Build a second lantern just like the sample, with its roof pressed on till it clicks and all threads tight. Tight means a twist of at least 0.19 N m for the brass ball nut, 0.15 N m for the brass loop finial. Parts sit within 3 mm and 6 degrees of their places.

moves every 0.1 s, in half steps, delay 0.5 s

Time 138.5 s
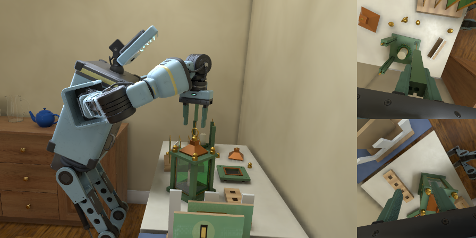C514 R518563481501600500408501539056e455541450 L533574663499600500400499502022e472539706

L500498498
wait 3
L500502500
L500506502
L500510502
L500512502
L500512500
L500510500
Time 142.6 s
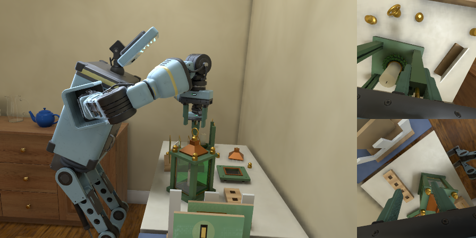C514 R518563481501600500408501539056e456542450 L533624664499600500400499502022e472558709

hold
L500502500500500500516
hold
hold
hold
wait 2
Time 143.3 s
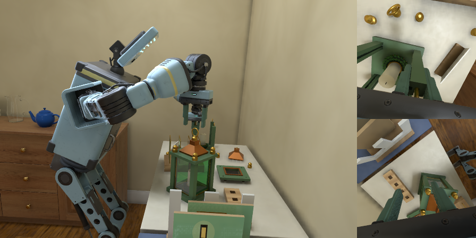C514 R518563481501600500408501539056e456542450 L533625664500600500400500502022e472558709

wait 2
L500488500
L500474500
L502450498
L500428498e496468502
L500416496e500462498
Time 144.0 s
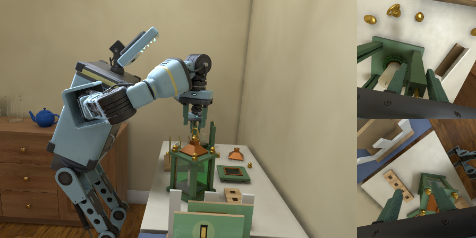C514 R518563481501600500408501539056e456542450 L533625664500600500400500502038e472558709

L497418492e502466496
L489436471500498500500
L479458448500498500494
L471484426500498500500
L468506417500496500500
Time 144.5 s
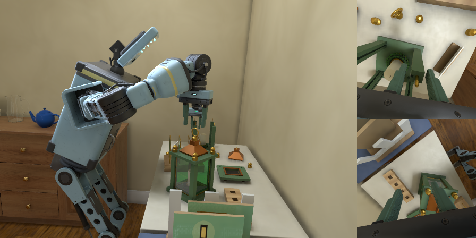C514 R518563481501600500408501539056e456542450 L533615663500600500400500502038e472554709

L466516411500496502500
L463518407500496500500e535496461
L463520405500496500500e536494457
L461518405500496500500
L461520405500496502500
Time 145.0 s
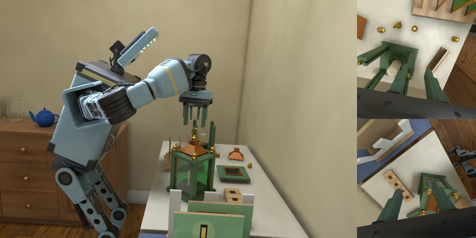C514 R518563481501600500408501539056e456542450 L528601651500600500400500500032e476548705

L463516407498496500500
L466518409498496500500
L466516415500496500500
L471514428500496500500
L479510444e518496456
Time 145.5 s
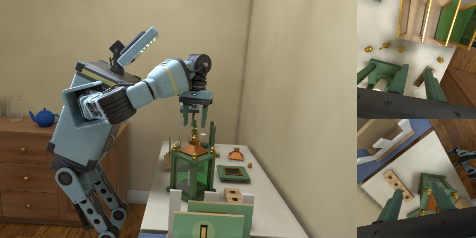C514 R518563481501600500408501539056e456542450 L519606625500600501400500496032e486548692

L487506463
L492504479500498500500
L495504490
hold
hold
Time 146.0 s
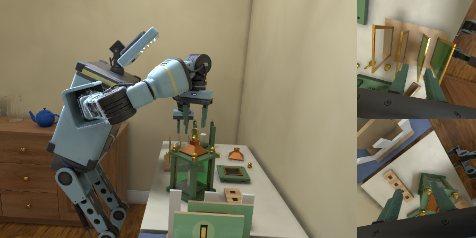C514 R518563481501600500408501539056e456542450 L510610603500600501400500492032e494549676

L500508500
L502520500498500500500
L502536502
L500548502
L500552500
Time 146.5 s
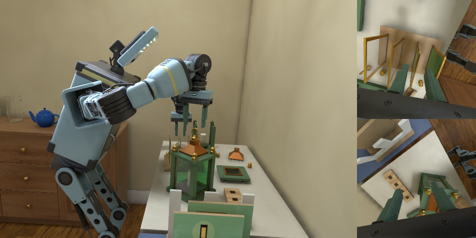C514 R518563481501600500408501539056e456542450 L509611599500600501400500491032e495549674

L500546500
L500534500
L500522500
hold
hold
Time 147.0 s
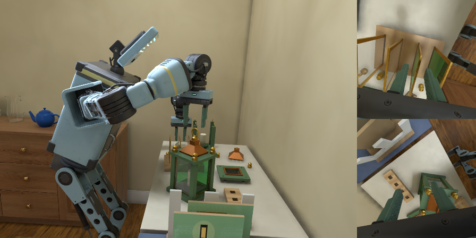C514 R518563481501600500408501539056e456542450 L509620599500600500400500491032e496554674

L500500500500502500468
hold
L500500500500500500500
hold
hold
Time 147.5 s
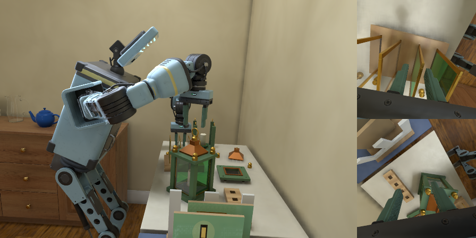C514 R518563481501600500408501539056e456542450 L509626599500600500400500491032e496557674

hold
hold
hold
L500486500
L500470500
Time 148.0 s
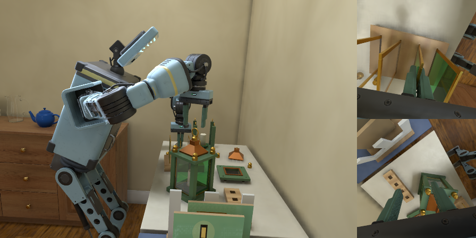C514 R518563481501600500408501539056e456542450 L509626599500600500400500492004e496557674

L500444500
L500420500
L502400502e494442503
L505394506
L514394517
L521398528
L532406541500502500500
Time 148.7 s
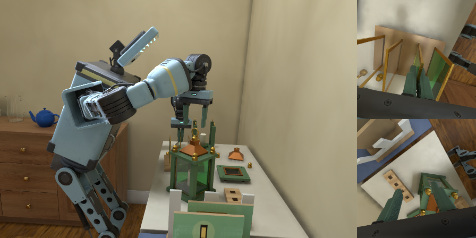C514 R518563481501600500408501539056e456542450 L509615599500600500400500492004e495552674

L541420554
L552436568502502500500
L557450577502502500500
L562464583500504500500e479488534
L564474585
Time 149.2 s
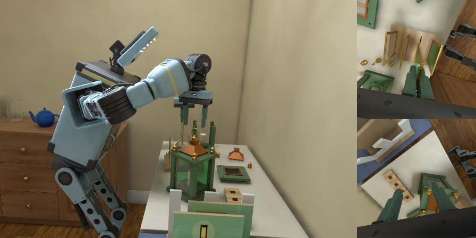C514 R518563481501600500408501539056e456542450 L512589603500600500400500492004e493540677

L564480585502504500500
L564480585
L566482584500502498500
L566482586500504498500
L564482587
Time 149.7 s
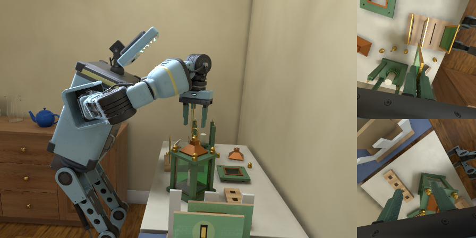C514 R518563481501600500408501539056e456542450 L529574625499600500400499495004e486535688

L564482587502502500500
L564482583502504500500
L563486579
L559504573502502498500
L550524564502502498500
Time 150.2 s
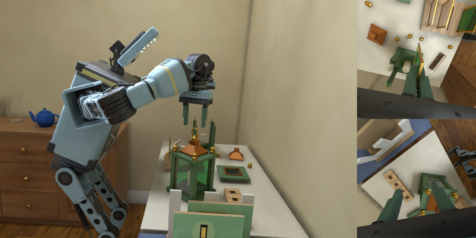C514 R518563481501600500408501539056e456542450 L546569649499600500400499498004e485536690

L534544541
L518554520
L507546505
L502526500500502500500
L500512498
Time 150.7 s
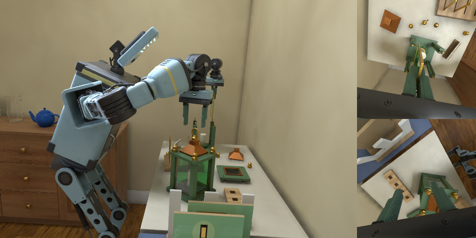C514 R518563481501600500408501539056e456542450 L561569670499600500400499501004e489536683

hold
hold
hold
L500500500
L500504500
